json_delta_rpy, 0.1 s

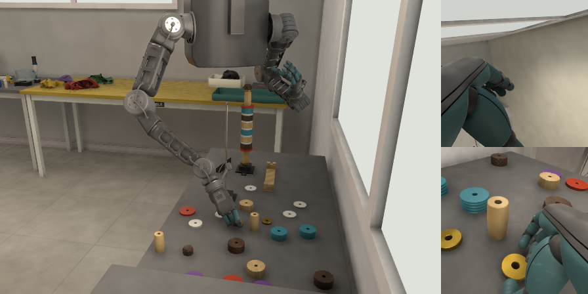R 496 -119 5, 5 45 -89, 99 -10 0, 28, tips 16 17 107, 16 76 107, 6 43 74, -10 40 66. L 207 154 492, -18 -76 63, -96 -2 -29, 96, tips 15 12 123, 21 -106 124, 4 -106 125, -13 -107 122. Base. Camera 1545 -536 695, -89 30 -34, 31 95 1

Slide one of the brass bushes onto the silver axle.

{"right": {"position": {"x": 0.1, "y": 0.6, "z": -1.2}}}
